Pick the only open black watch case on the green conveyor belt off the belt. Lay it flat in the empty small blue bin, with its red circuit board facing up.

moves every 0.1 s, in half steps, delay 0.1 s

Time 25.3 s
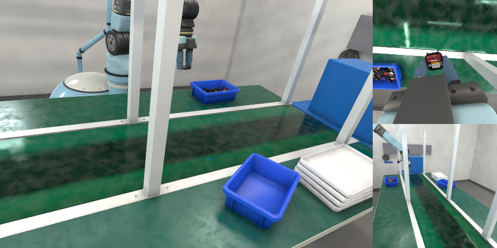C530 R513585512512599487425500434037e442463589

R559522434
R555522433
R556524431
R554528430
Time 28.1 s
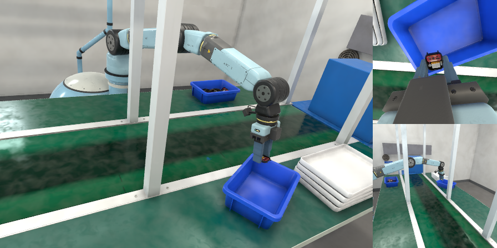C530 R582623418512598487425500434037e505552512

hold
R498496499
hold
hold
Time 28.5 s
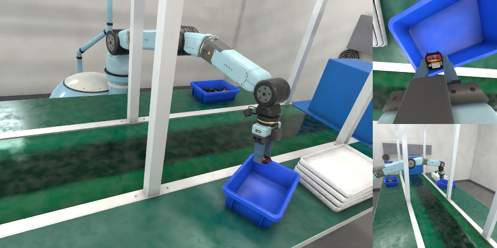C530 R582623418512598487425500434037e505555511

hold
hold
R498494499
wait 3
R500500500
R500502500
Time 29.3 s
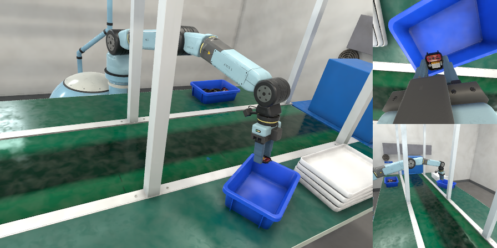C530 R582623418512598487425500434037e505555511

R500508500
R501512498
R501518498
R501520498
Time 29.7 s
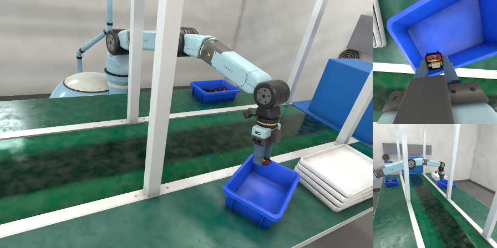C530 R583625418512598487425500434037e505556511

R501524498
R501528496
R501528496
R501530496
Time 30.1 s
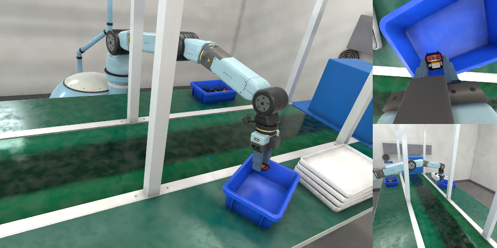C530 R583631417512598487425500434037e506561510

R501528496
R501530496
R501530498
R501526498
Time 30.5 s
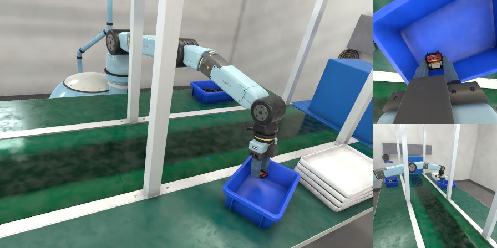C530 R583638416512598487425500434037e507567509

R499524496
R499524496
R501518498
R500514500
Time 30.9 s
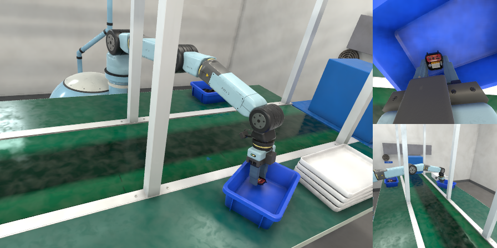C530 R584645415512598487425500434037e507572508

R500508500
R500504500
hold
hold
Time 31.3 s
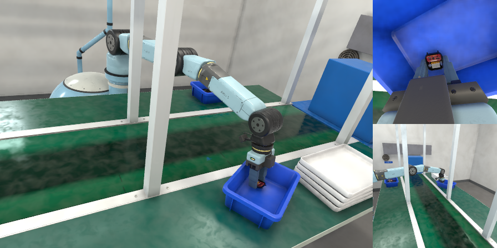C530 R584648415512598487425500434037e507575508

R498498501502500501514
hold
R500498500500500500500
hold
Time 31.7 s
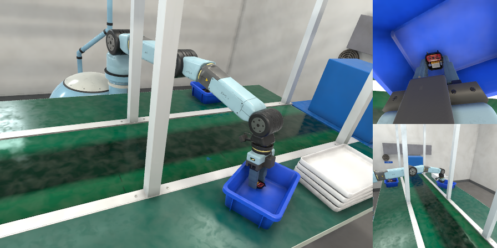C530 R584648415512599488425501434043e507577508

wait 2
R498496499
R498492499
R500486500
R499476502
